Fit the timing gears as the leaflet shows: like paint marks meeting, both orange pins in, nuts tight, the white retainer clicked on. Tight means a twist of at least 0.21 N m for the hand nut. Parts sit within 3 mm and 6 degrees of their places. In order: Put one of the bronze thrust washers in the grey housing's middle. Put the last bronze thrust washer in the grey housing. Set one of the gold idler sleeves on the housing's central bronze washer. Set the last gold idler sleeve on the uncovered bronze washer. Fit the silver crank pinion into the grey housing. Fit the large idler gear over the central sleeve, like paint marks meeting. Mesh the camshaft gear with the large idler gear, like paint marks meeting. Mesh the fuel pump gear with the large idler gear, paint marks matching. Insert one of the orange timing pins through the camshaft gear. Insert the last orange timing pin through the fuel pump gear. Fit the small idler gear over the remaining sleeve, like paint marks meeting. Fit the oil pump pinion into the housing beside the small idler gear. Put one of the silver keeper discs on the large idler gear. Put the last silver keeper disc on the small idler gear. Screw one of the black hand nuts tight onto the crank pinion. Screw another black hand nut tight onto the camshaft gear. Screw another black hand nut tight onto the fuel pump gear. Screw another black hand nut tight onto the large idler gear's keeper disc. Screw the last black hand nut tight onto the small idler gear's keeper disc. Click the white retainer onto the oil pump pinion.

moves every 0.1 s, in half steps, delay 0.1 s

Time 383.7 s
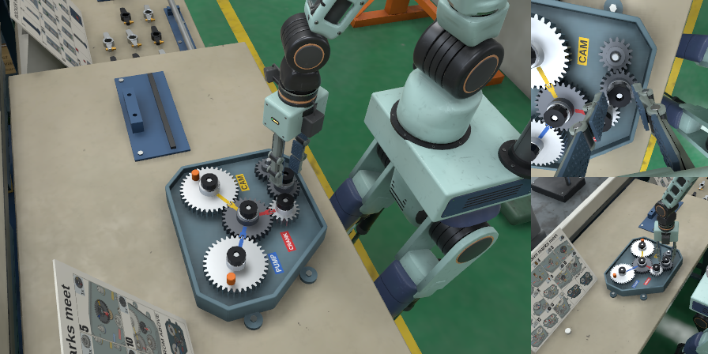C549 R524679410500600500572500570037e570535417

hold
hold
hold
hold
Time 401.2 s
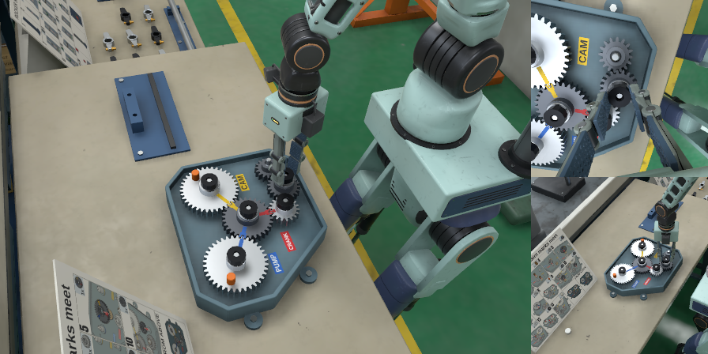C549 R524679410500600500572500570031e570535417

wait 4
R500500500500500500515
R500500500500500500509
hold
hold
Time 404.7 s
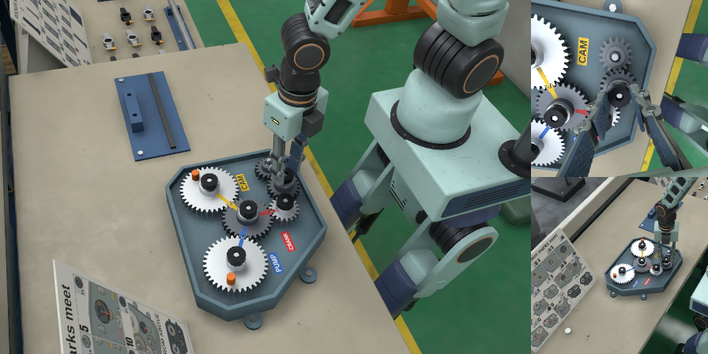C549 R524679410500600500572500569032e570535417

hold
hold
hold
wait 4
R500500500500500500514
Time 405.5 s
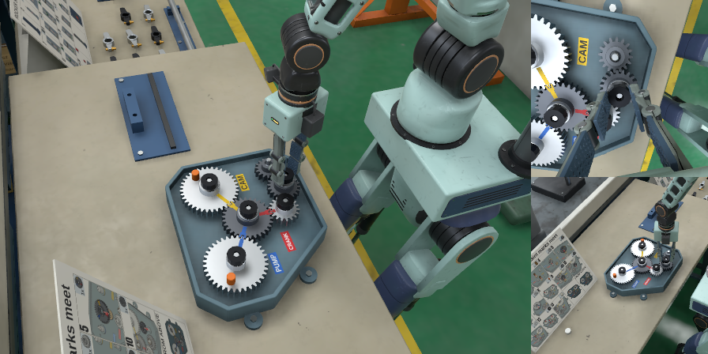C549 R524679410500600500572500569031e570535417

R500500500500500500509
hold
hold
hold
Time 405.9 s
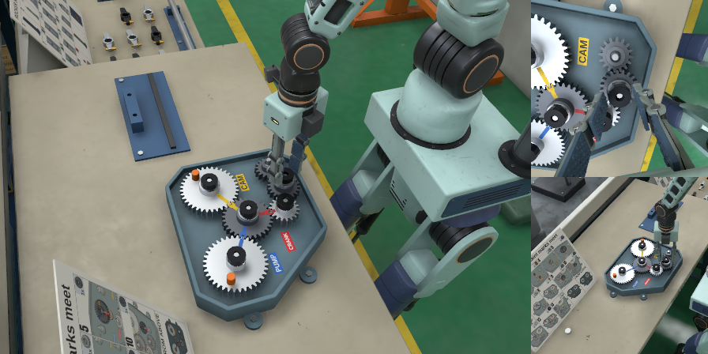C549 R524679410500600500572500569040e570535417

hold
hold
hold
R500500500500500500478
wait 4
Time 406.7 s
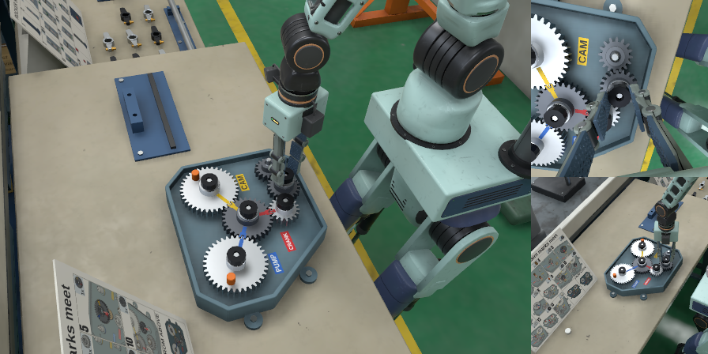C549 R524679410500600500572500569032e570535417

hold
hold
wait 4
R500500500500500500514
R500500500500500500509
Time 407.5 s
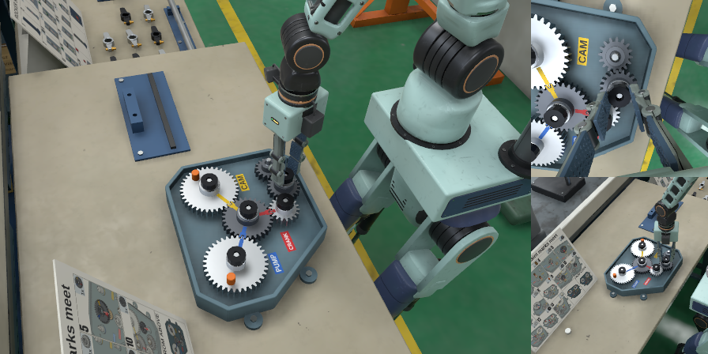C549 R524679410500600500572500569031e570535417

hold
hold
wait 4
R500500500500500500478
hold
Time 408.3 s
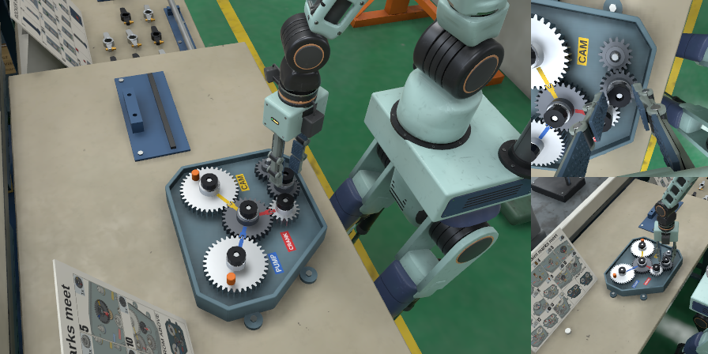C549 R524679410500600500572500569040e570535417

hold
hold
hold
hold
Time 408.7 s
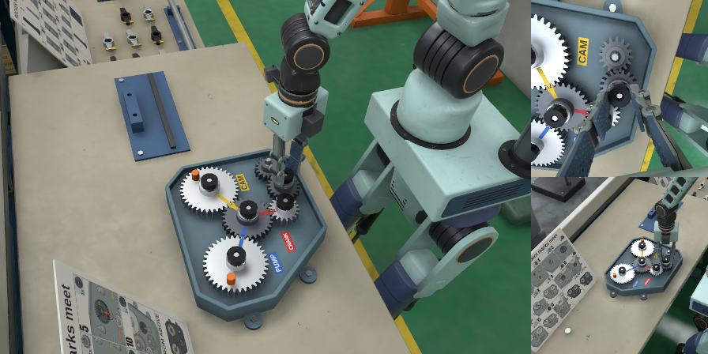C549 R524679410500600500572500569031e570535417

hold
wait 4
R500500500500500500515
R500500500500500500509
hold
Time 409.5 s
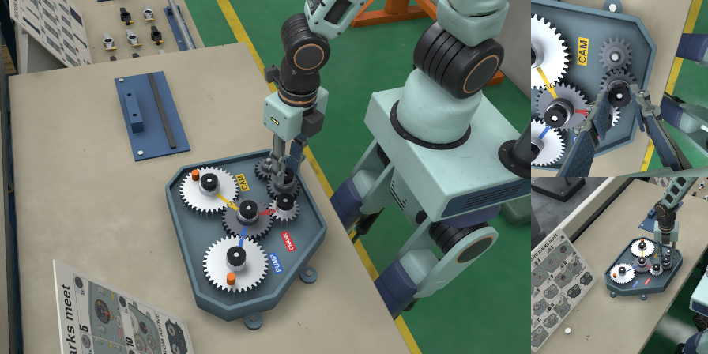C549 R524679410500600500572500569034e570535417

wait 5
R500500500500500500478
hold
hold
hold
hold
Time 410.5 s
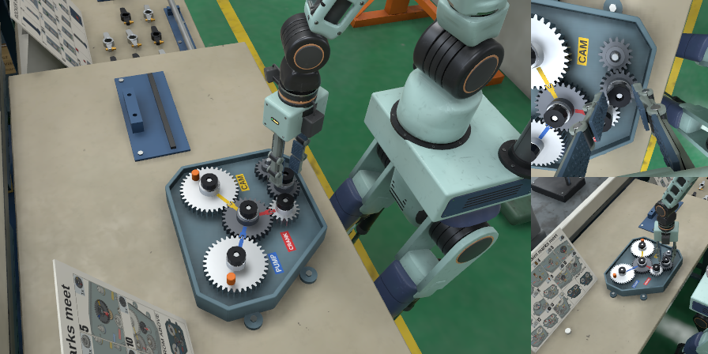C549 R524679410500600500572500569040e570535417

hold
hold
hold
hold
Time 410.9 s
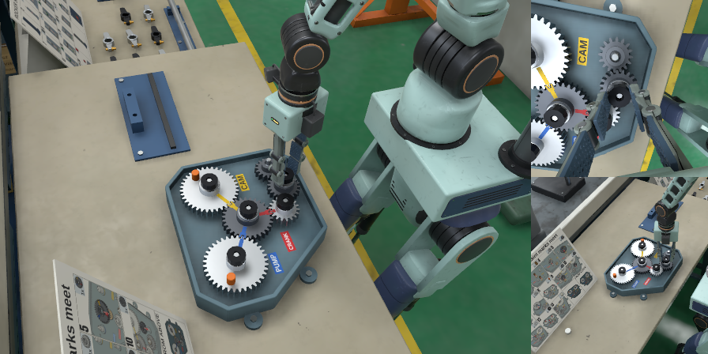C549 R524679410500600500572500569031e570535417

hold
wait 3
R500500500500500500514
R500500500500500500509
hold
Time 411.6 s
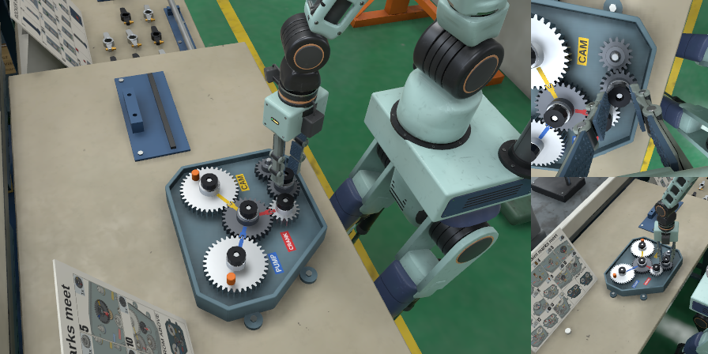C549 R524679410500600500572500569037e570535417

hold
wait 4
R500500500500500500478
hold
hold
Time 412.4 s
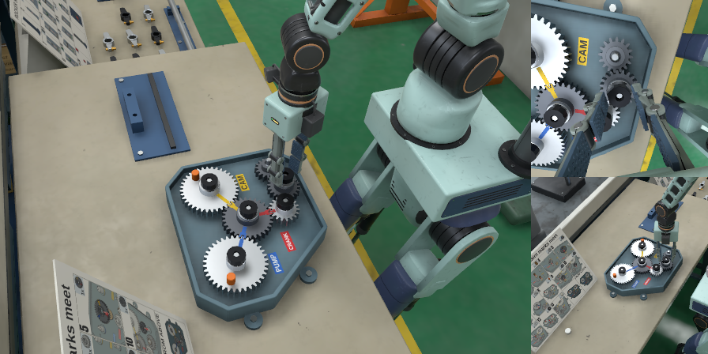C549 R524679410500600500572500569035e570535417

hold
hold
hold
hold
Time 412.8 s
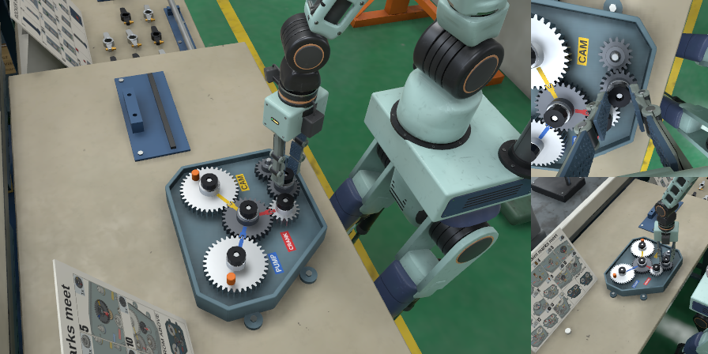C549 R524679410500600500572500569031e570535417

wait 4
R500500500500500500514
R500500500500500500509
hold
hold
hold
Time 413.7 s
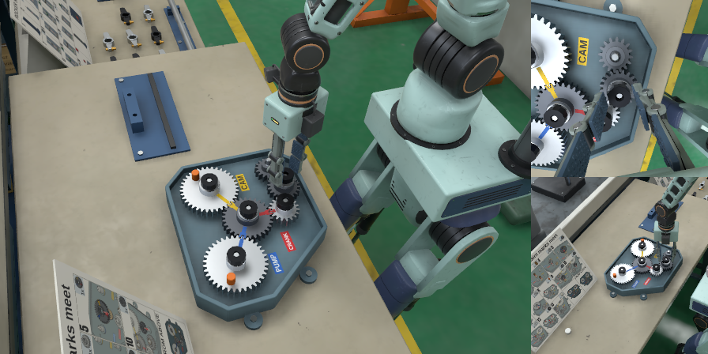C549 R524679410500600500572500569040e570535417

hold
hold
hold
R500500500500500500478
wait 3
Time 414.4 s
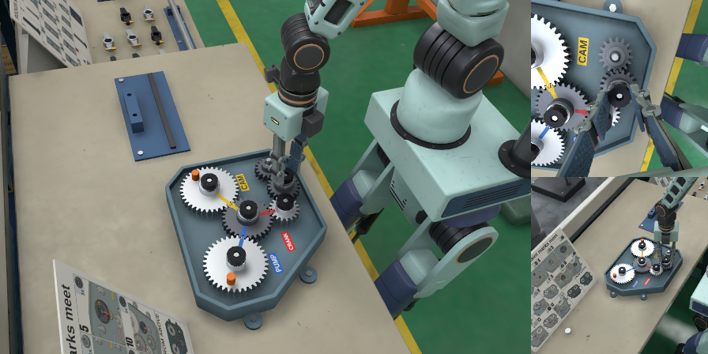C549 R524679410500600500572500569032e570535417

hold
hold
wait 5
R500500500500500500515
R500500500500500500509
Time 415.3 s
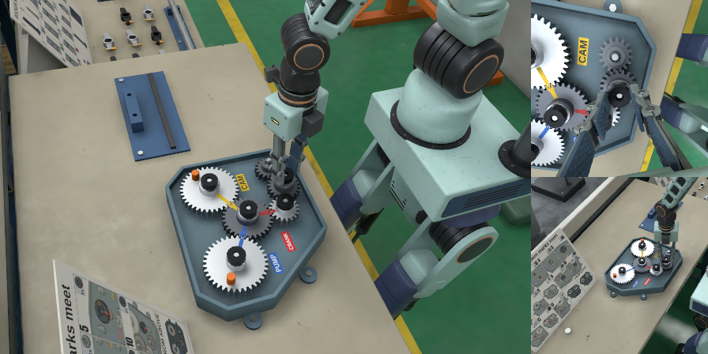C549 R524679410500600500572500569031e570535417

hold
hold
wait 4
R500500500500500500478
hold
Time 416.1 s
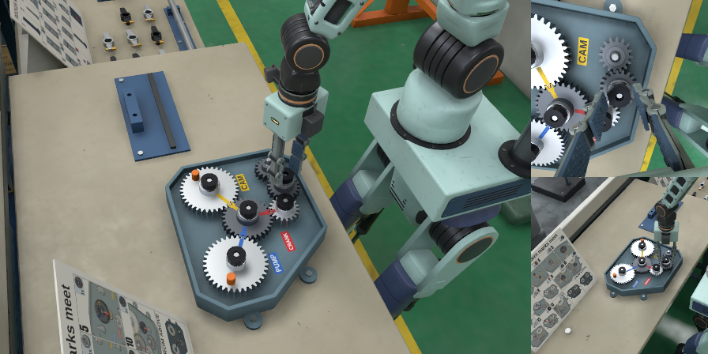C549 R524679410500600500572500569040e570535417

hold
hold
hold
hold
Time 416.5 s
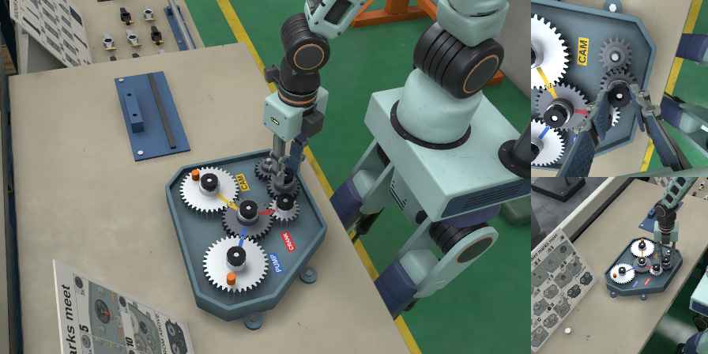C549 R524679410500600500572500570031e570535417

hold
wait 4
R500500500500500500514
R500500500500500500509
hold
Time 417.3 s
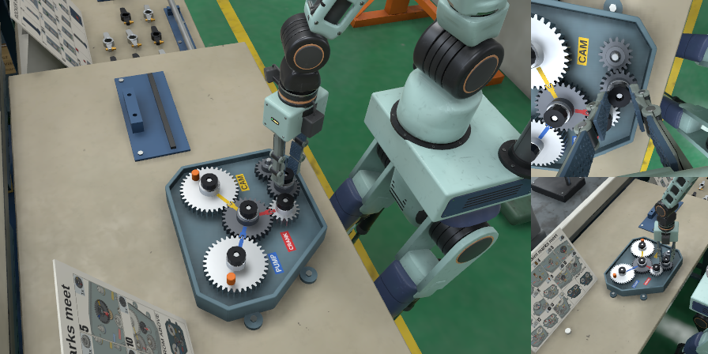C549 R524679410500600500572500570035e570535417

hold
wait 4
R500500500500500500478
hold
hold
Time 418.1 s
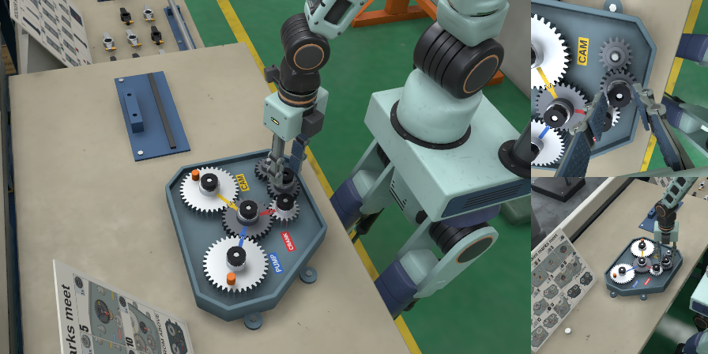C549 R524679410500600500572500570040e570535417

hold
hold
hold
hold
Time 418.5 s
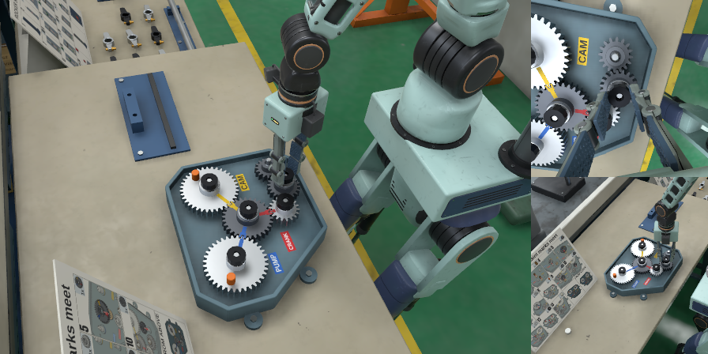C549 R524679410500600500572500570031e570535417

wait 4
R500500500500500500514
R500500500500500500509
hold
hold
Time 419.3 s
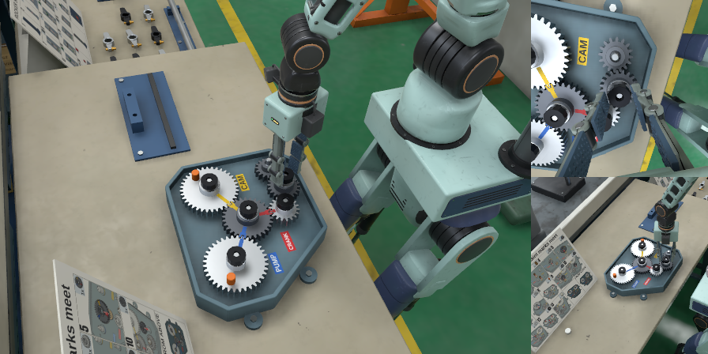C549 R524679410500600500572500570041e570535417

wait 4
R500500500500500500478
hold
hold
hold
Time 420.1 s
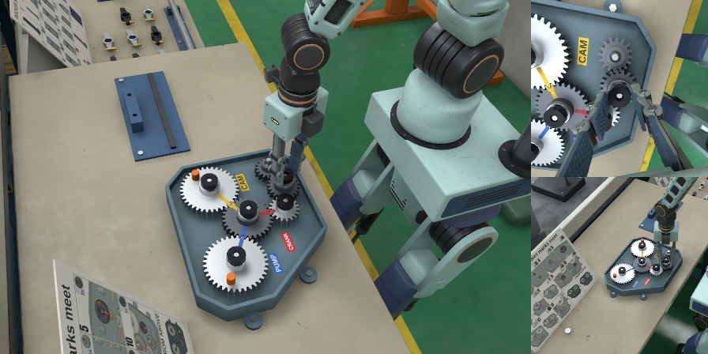C549 R524679410500600500572500570032e570535417

hold
hold
hold
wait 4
R500500500500500500515
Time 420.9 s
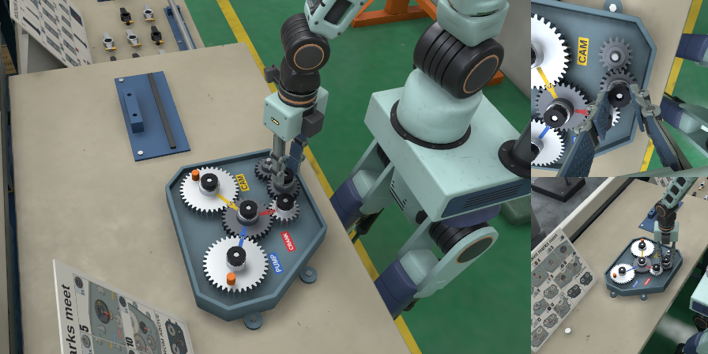C549 R524679410500600500572500570031e570535417

R500500500500500500509
hold
hold
hold
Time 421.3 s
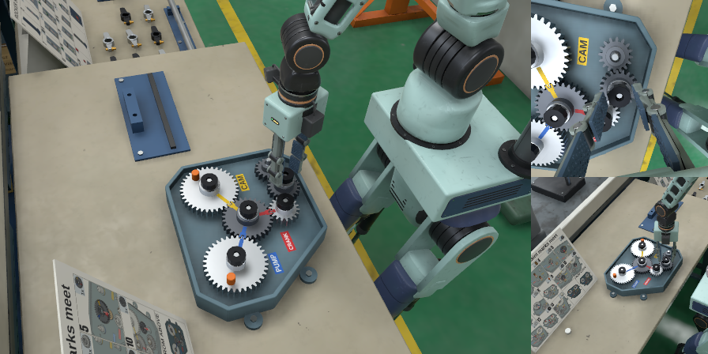C549 R524679410500600500572500570040e570535417

hold
hold
hold
R500500500500500500478
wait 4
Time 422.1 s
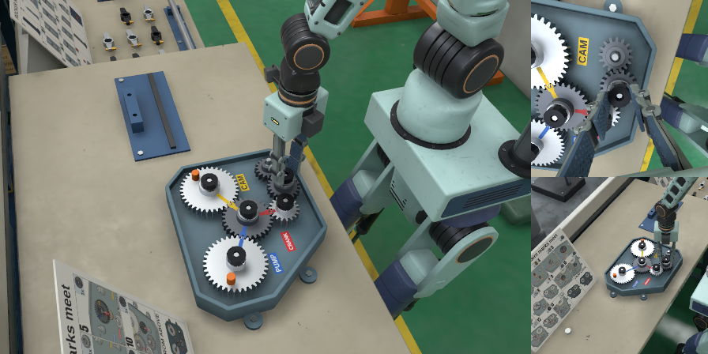C549 R524679410500600500572500570032e570535417

hold
hold
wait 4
R500500500500500500514
R500500500500500500509
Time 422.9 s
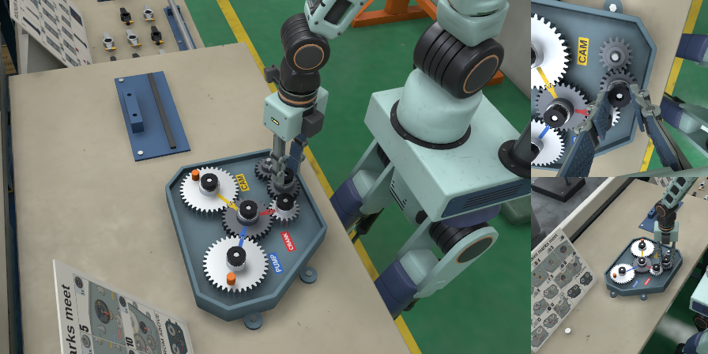C549 R524679410500600500572500570031e570535417

hold
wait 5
R500500500500500500478
hold
hold
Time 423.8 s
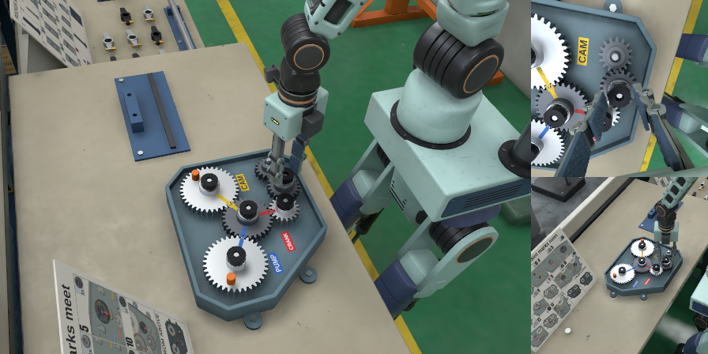C549 R524679410500600500572500570040e570535417

hold
hold
hold
hold
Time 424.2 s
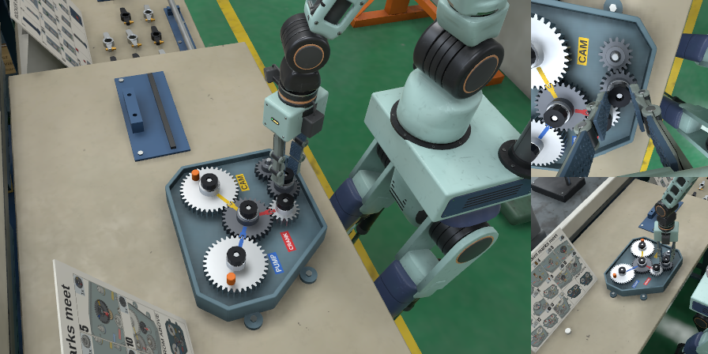C549 R524679410500600500572500570031e570535417

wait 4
R500500500500500500515
R500500500500500500509
hold
hold
